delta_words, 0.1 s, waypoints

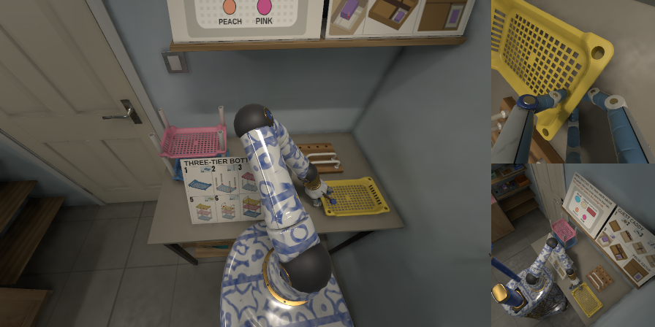R 350 765 381, 50 86 4, -86 51 -5, 22, tips 0 -19 146, 16 9 147, -16 10 146. Base. Camera 788, 0 80 60, 100 0 0

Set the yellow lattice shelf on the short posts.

R right 2 tipaway 0 close 8t500504500i495498500m504498500 B500500500
